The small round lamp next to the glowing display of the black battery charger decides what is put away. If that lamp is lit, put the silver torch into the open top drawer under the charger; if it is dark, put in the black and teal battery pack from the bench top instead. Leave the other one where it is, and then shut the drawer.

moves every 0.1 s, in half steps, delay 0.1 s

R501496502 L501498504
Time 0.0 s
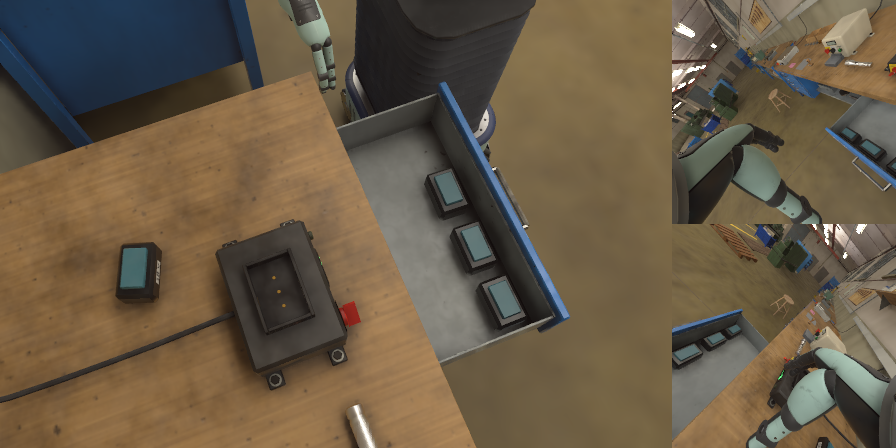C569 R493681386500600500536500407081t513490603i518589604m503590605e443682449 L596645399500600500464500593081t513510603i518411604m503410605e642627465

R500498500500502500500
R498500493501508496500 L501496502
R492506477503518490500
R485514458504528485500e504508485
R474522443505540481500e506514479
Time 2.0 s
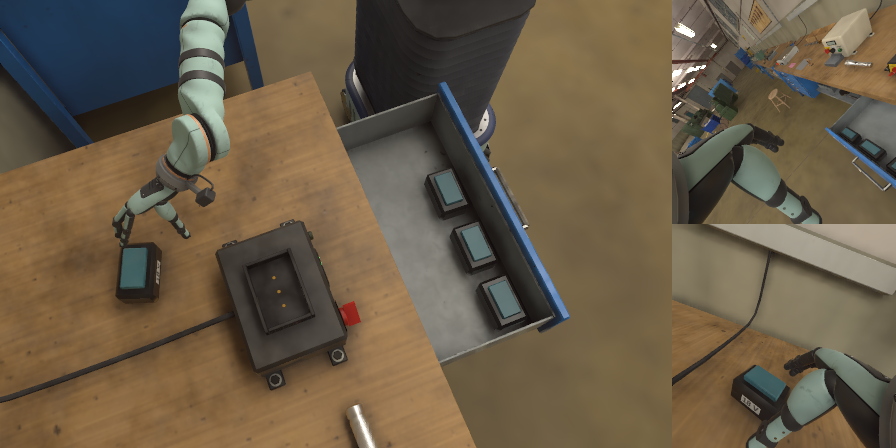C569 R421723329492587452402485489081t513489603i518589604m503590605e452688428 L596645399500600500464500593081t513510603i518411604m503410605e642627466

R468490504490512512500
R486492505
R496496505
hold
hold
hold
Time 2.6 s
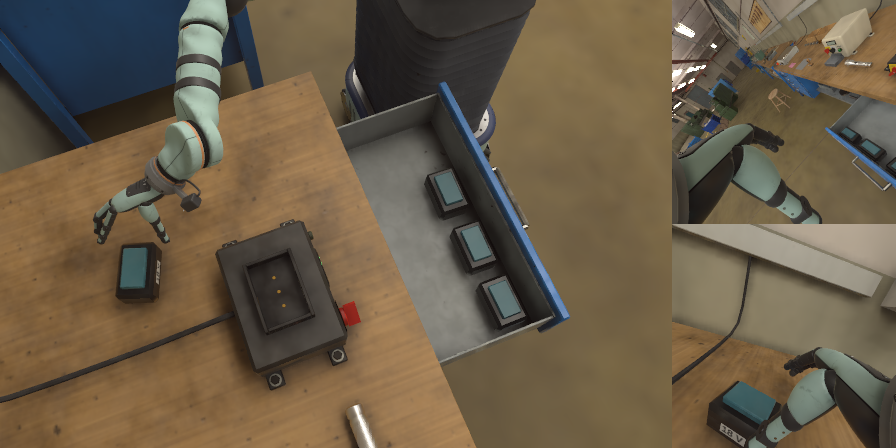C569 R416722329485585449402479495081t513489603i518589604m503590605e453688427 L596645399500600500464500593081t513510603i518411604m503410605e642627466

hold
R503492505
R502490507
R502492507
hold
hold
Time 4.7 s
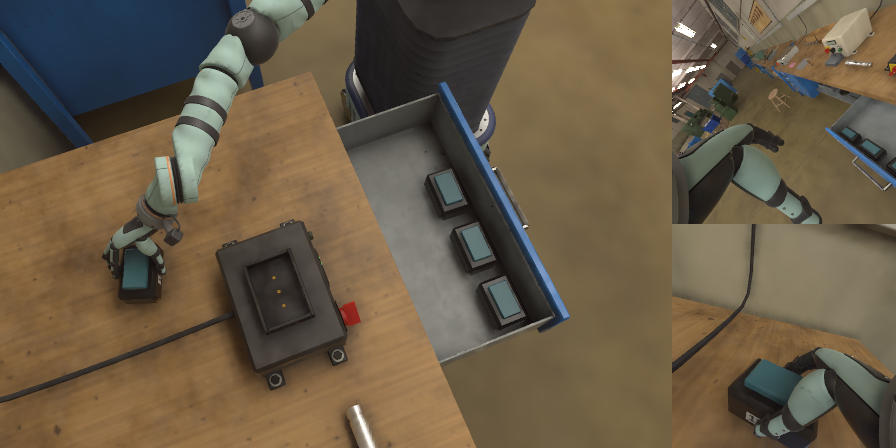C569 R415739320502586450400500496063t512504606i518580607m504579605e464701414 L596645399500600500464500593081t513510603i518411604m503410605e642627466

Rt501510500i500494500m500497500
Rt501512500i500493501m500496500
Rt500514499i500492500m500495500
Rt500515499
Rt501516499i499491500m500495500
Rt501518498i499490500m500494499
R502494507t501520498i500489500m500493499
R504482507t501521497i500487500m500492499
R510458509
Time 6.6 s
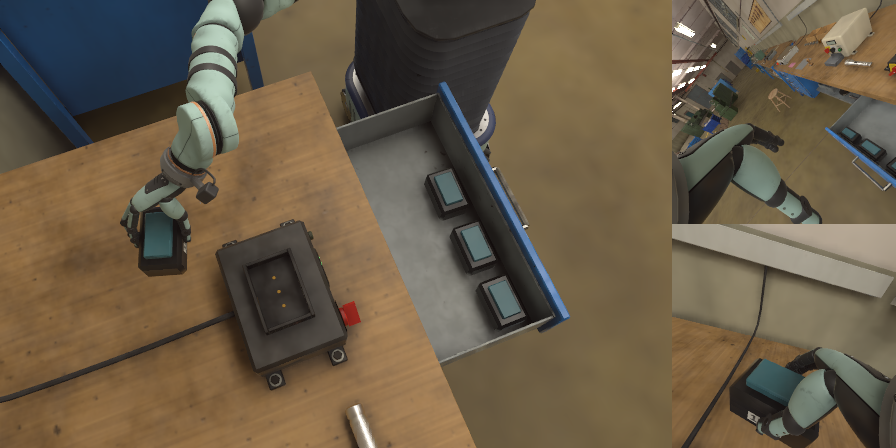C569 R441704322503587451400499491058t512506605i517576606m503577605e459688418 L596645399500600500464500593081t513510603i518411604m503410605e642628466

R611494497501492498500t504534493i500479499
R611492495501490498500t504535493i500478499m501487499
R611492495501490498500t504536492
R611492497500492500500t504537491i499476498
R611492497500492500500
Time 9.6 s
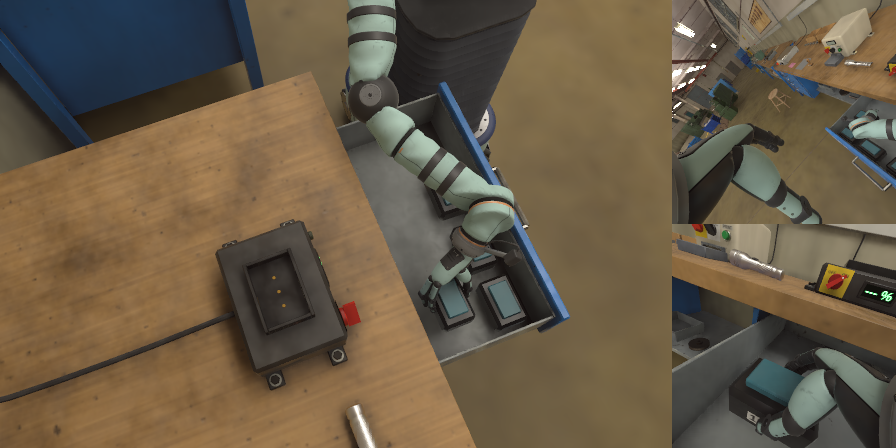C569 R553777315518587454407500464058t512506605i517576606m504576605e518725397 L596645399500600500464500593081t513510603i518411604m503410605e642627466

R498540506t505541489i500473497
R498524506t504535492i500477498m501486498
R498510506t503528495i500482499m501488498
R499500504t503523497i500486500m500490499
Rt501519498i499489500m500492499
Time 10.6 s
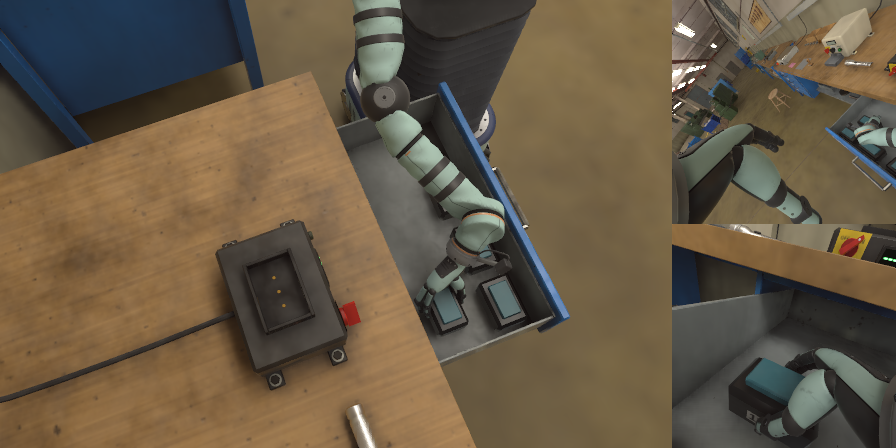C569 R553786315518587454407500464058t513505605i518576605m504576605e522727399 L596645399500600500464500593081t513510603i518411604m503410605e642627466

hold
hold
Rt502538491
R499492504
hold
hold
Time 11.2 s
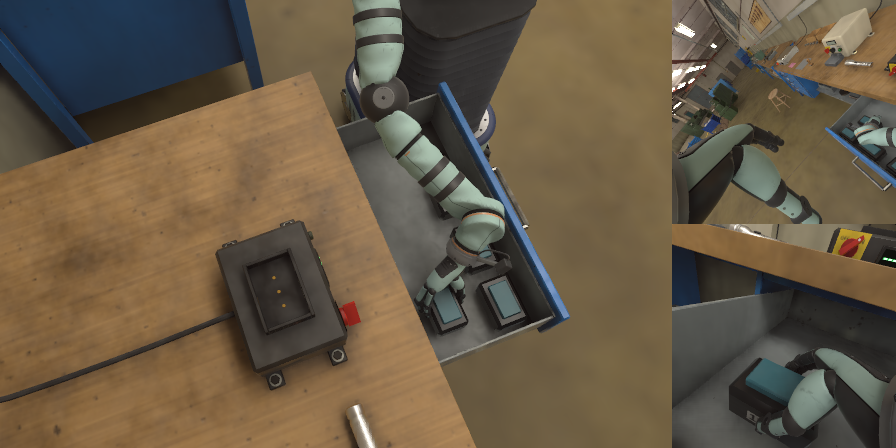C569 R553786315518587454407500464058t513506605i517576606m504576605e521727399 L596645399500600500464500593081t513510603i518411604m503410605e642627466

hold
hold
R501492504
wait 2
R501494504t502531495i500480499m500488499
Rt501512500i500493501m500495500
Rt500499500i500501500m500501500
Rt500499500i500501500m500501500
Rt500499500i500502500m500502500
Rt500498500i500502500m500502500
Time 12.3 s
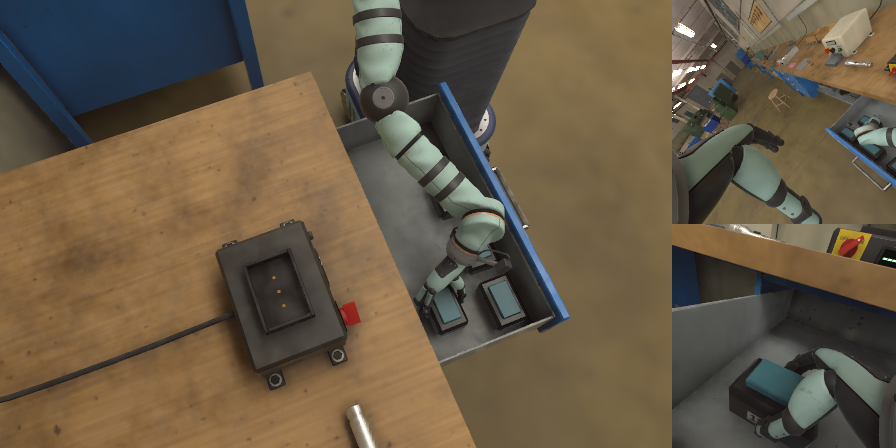C569 R553786315518587454407500464064t512503605i517579606m503579605e521727399 L596645399500600500464500593081t513510603i518411604m503410605e642627466

R499496504t500495499i500505500m500505500
R499496504t500489499i500509499m500509500
Rt501489499i500508499m500509500
Rt501493500i500505499m500505500
Ri500501500m500501500
Ri500498501m500498500
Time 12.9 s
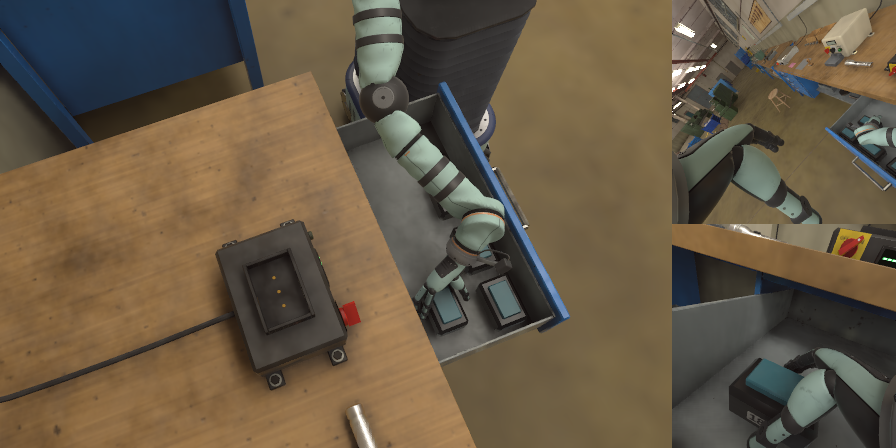C569 R553786315518587454407500464081t513491604i518589604m503588605e521727399 L596645399500600500464500593081t513510603i518411604m503410605e642627466

R499492504t500501500
R499478502
R501458502
R503430503502496501500
R505408505504492501500
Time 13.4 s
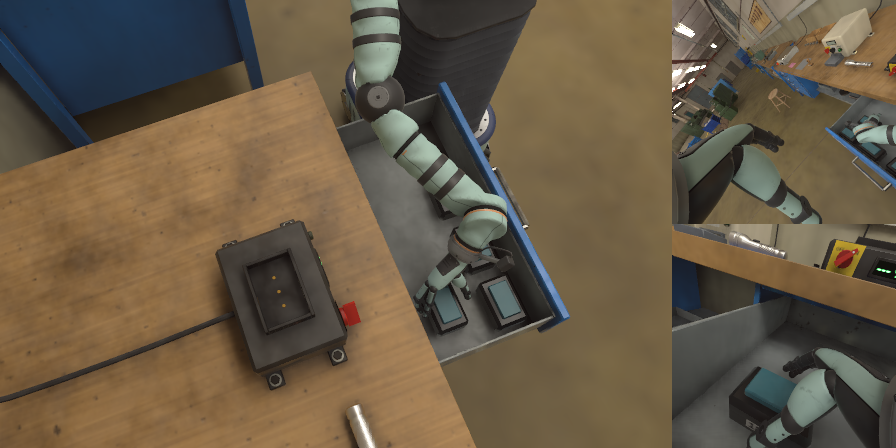C569 R553777315518587454407500463081t513492604i518586605m503587605e517725398 L596645399500600500464500593081t513510603i518411604m503410605e642627466

R509408511509484505500
R517420515514474508500e483462485
R520428516518470509500
R520432516518470511500
R522440518518470511500
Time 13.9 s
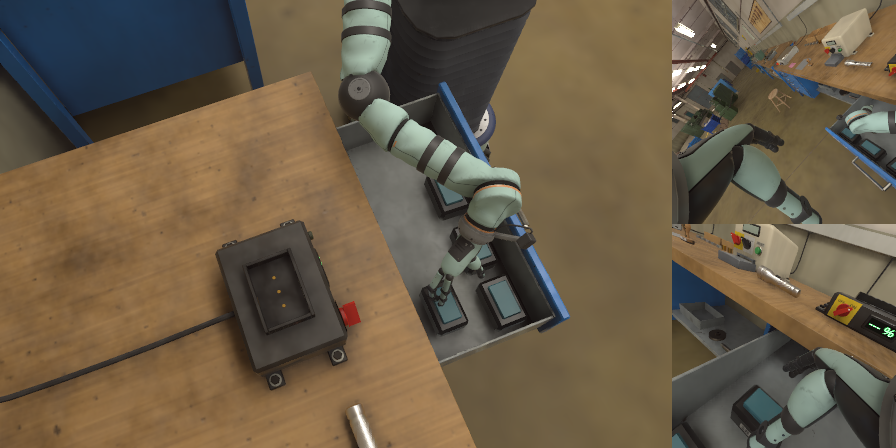C569 R557756319520593471418499443081t513492604i518586605m503587605e511716394 L596645399500600500464500593081t513510603i518411604m503410605e642627466

R527450522518470511500
R532460526515470512500
R536472529513470514500
R541484532512470516500
R544492537512470516500
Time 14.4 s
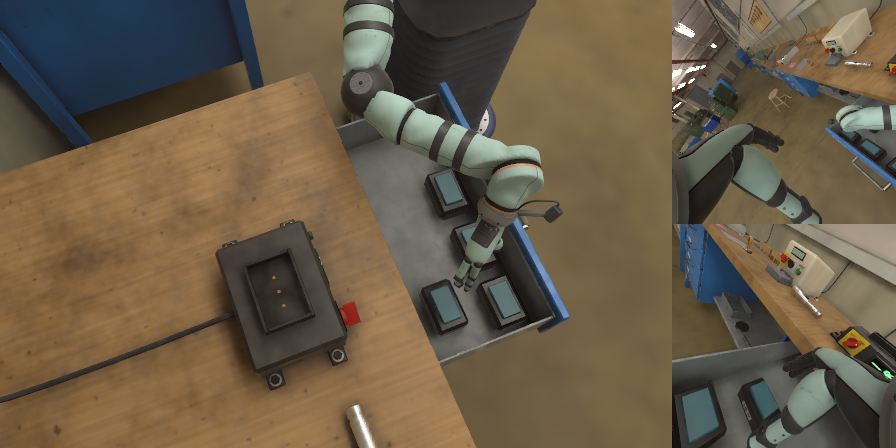C569 R566748326513599489438499421081t513492604i518586605m503587605e514712393 L596645399500600500464500593081t513510603i518411604m503410605e642627466

R545498539512470516500
R547500540512470518500
R547500540510470517500
R547500540508470517500
R547500540507470519500e535494499
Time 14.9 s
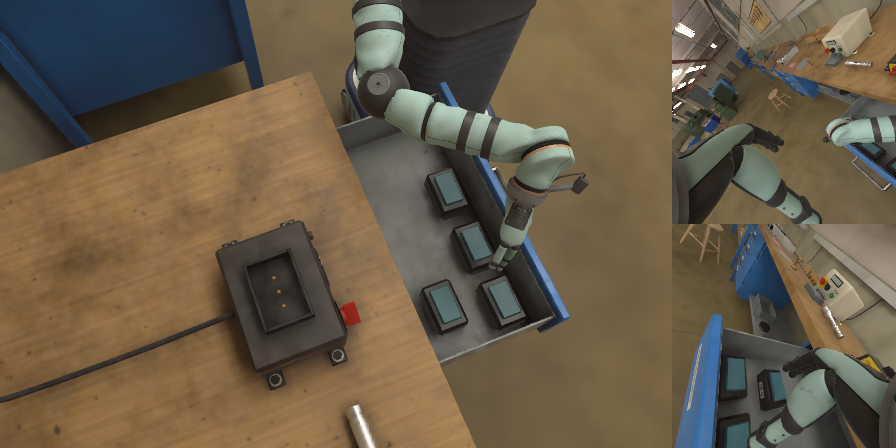C569 R579749337497600501464500407081t513492604i518586605m503587605e521712393 L596645399500600500464500593081t513510603i518411604m503410605e642627466

R547500540507472519500e537492500
R547500540505472518500
R547500542503470519500
R547502542503470519500
R547502542503470519500
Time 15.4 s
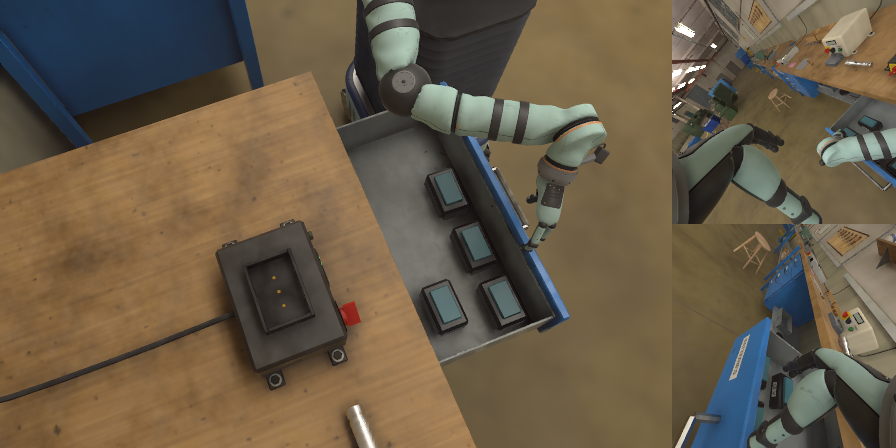C569 R591750348478597501492500400081t513492604i518586605m503587605e531711394 L596645399500600500464500593081t513510603i518411604m503410605e642627466

R541506538501470519500
R534516534499470518500
R524530525499470520500
R514546518497470520500
R503558511495472517500
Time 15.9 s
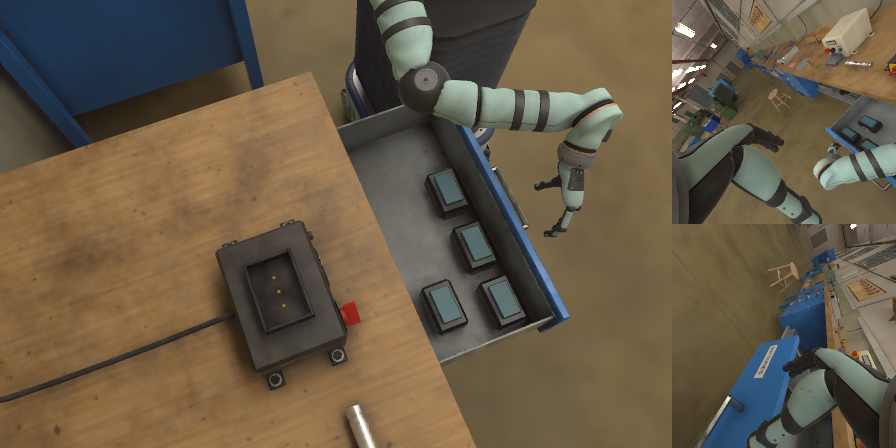C569 R599758355460591491521500402081t513492604i518586605m503587605e538714396 L596645399500600500464500593081t513510603i518411604m503410605e642627466

R491564502496474515500
R480548497498480508500
R471526494499488502500
R478508496
R492500500
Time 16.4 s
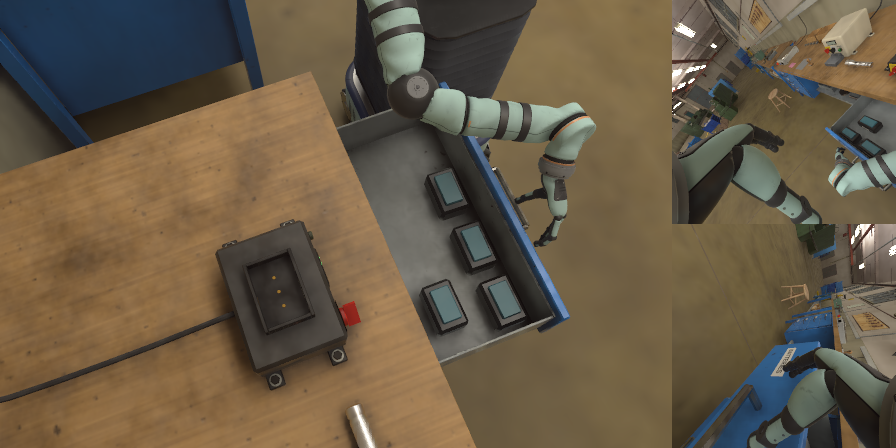C569 R594769353455588483536500407081t513492604i518586605m503587605e532719396 L596645399500600500464500593081t513510603i518411604m503410605e642627466

hold
hold
hold
R499496502
R498496499
hold
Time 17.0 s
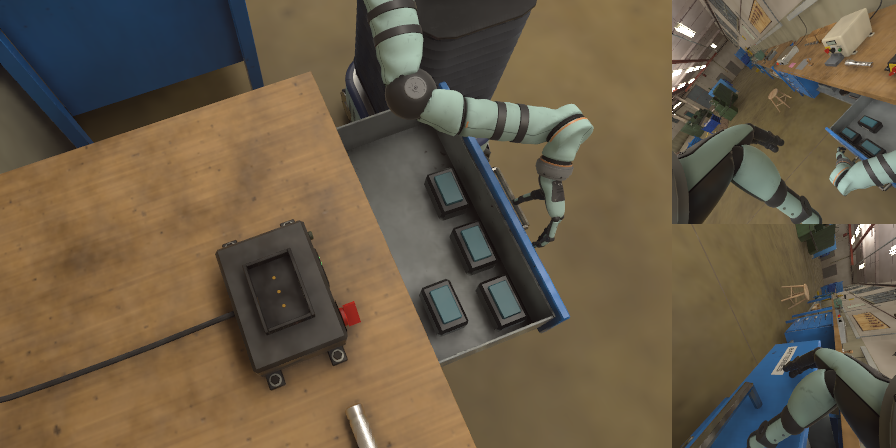C569 R594769353455588483536500407081t513492604i518586605m503587605e532719396 L596645399500600500464500593081t513510603i518411604m503410605e642627466

hold
R482498497499500504500
R463498490495500509500e481492495
R447498481494500515500
R428500474493502519500m498500500
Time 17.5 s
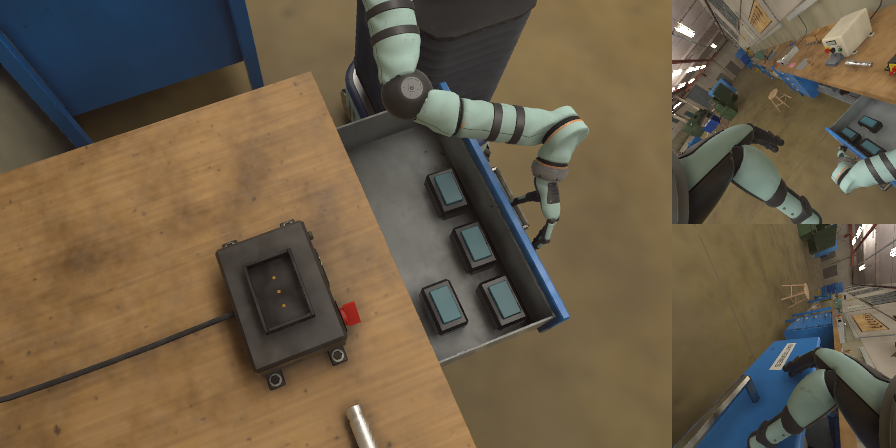C569 R590769352452585480537500407081t513492604i518586605m508587605e528717395 L596645399500600500464500593081t513510603i518411604m503410605e642627466

R413502468492502521500m495500501
R404502463491504525500m494500501
R400502462491504526500
R400502462489504526500m493500501e457490497
R404502465489504526500e461488498
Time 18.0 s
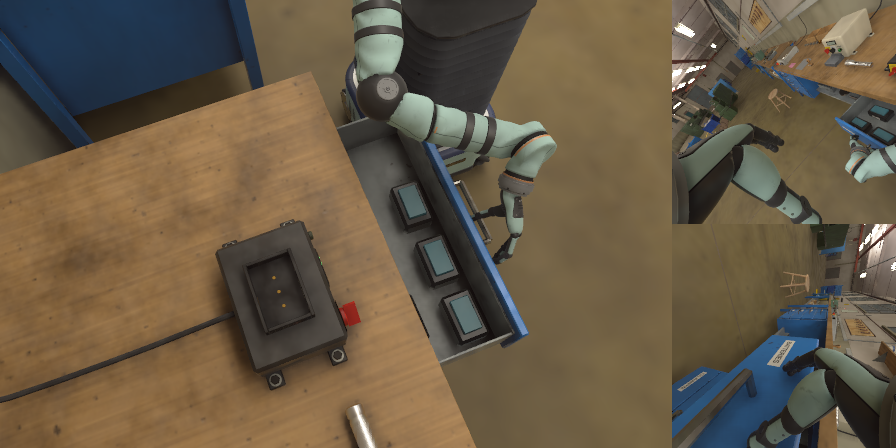C569 R567770343435572474538500407081t513492604i518586605m506586605e515716394 L596645399500600500464500593081t513510603i518411604m503410605e642627466

R404500465489504526500m494500500
R402500465489502526500m494500500
R402500465489502526500
R404500465489504526500
R408500466489504524500m495499500e477494502
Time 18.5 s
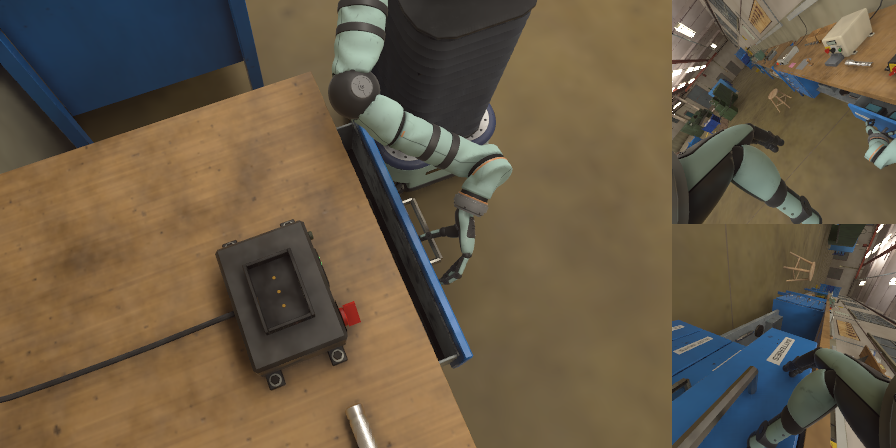C569 R541770333420551468538500407081t513492604i518586605m503588605e504715395 L596645399500600500464500593081t513510603i518411604m503410605e642627466

R423500472492504521500e483492502
R439498479494504515500m497498500
R458496488495502511500
R471496492496502507500
R477496494496502505500
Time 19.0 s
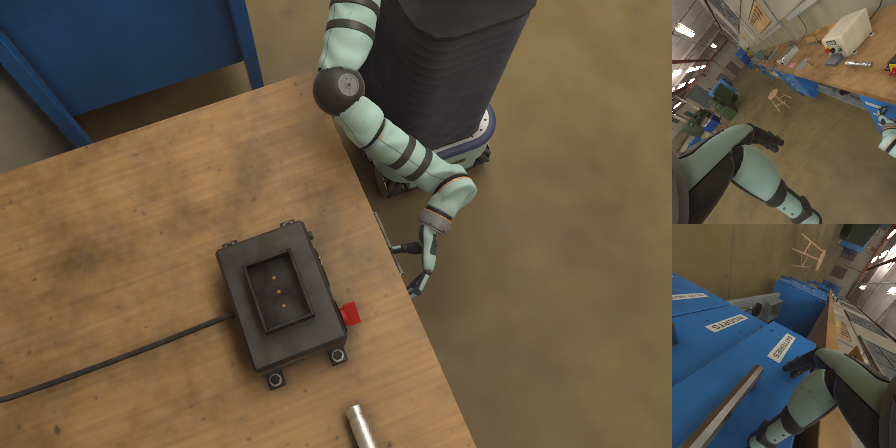C569 R525771326414537466537501407081t513492604i518586605m501588605e500714395 L596645399500600500464500593081t513510603i518411604m503410605e642627466

R477496494496502505500m499497501
Rm500497501
R490496499
hold
Rm501498500
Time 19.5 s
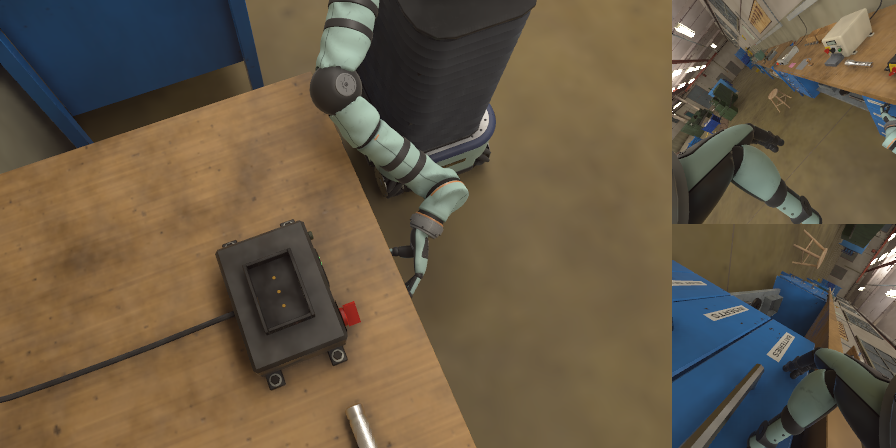C569 R522771325413534465537500407081t513492604i518586605m501587605e499714396 L596645399500600500464500593081t513510603i518411604m503410605e642627466

R499498502m502498500
R514498508
R533494515m502499501
R554486523m501501500
R571480530e543508493
R573474530
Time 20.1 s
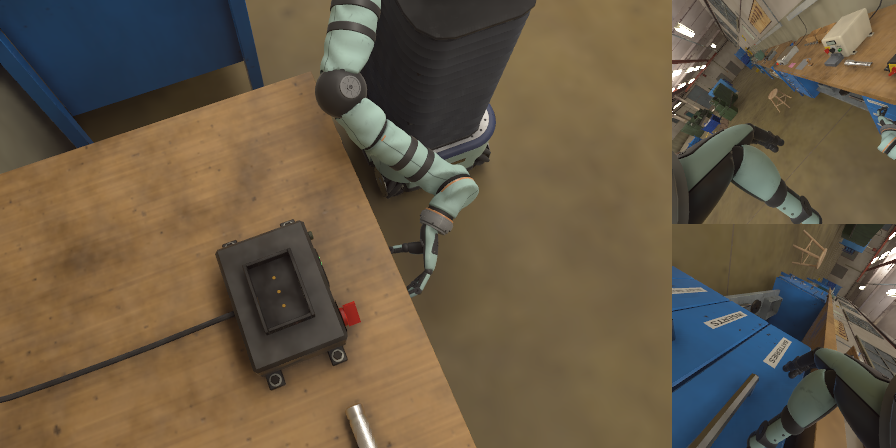C569 R531770329412534466536500407081t513492604i518586605m504585605e505716395 L595645399500600500464500593081t513510603i518411604m503410605e642627466

R569468527m500501500
R554472523
R538478519
R522486510
hold
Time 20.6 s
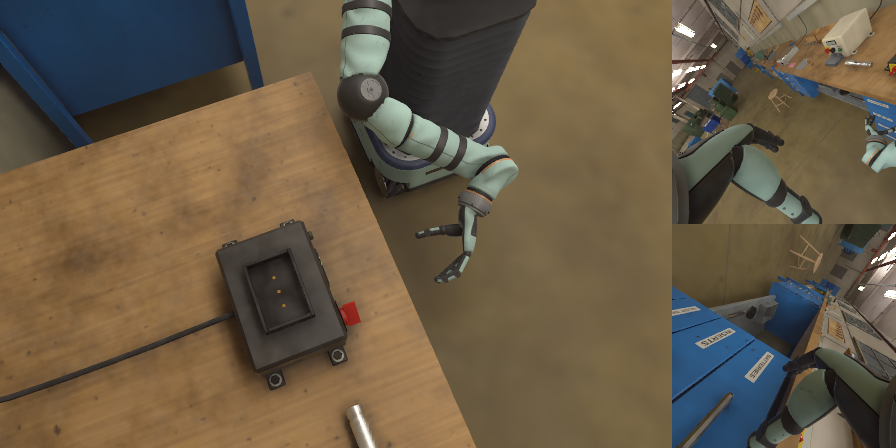C569 R546764334412534466536500407081t513492604i518586605m504587605e512717395 L596645399500600500464500593081t513510603i518411604m503410605e642627466

hold
hold
hold
hold
hold
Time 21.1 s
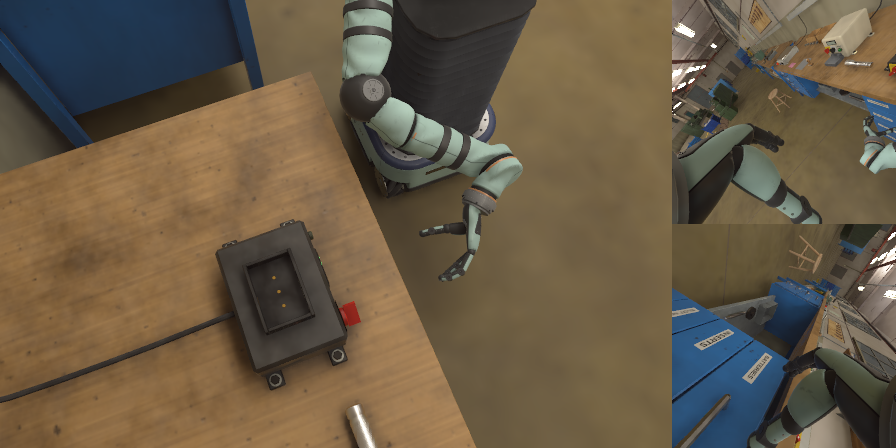C569 R546763334412534466536500407081t513492604i518586605m504587605e512717395 L596645399500600500464500593081t513510603i518411604m503410605e642627466

hold
hold
hold
hold
hold
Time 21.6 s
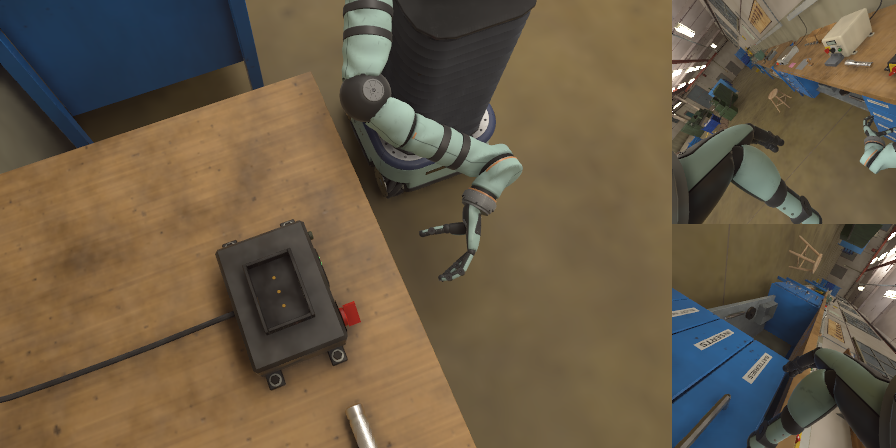C569 R546763334412534466536500407081t513492604i518586605m504587605e512717395 L596645399500600500464500593081t513510603i518411604m503410605e642627466

done
